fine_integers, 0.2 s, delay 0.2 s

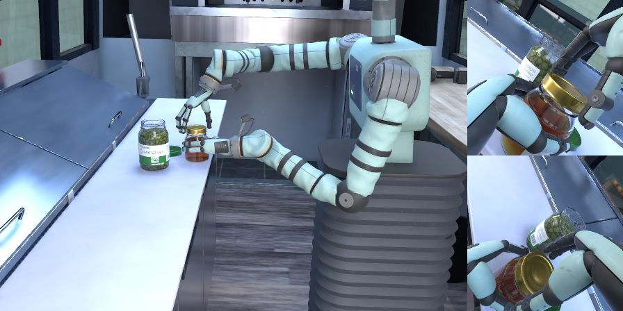R 545 47 1013, 0 0 -100, 81 59 0, 76, tips 13 -5 104, 18 83 106, 3 84 106. L 550 41 965, 73 -67 -15, -68 -73 0, 57, tips 13 -4 104, 17 -74 105, 4 -74 105. Camera 377 1508 1434, 4 -94 -33, -100 -5 2
54542,4654,101295,-14165,-28031,32,7553,1259,-462,10436,1791,8342,10563,342,8360,10559,55028,4099,96501,19290,-7600,16685,5733,1306,-393,10409,1722,-7351,10488,382,-7421,10473

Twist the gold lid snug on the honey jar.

54470,4538,101238,-14182,-28014,43,6338,1268,316,10448,1785,7816,10573,344,7785,10557,55085,4096,96456,19296,-7584,16665,4247,1549,-4067,9716,1626,-4965,10193,350,-6221,10285
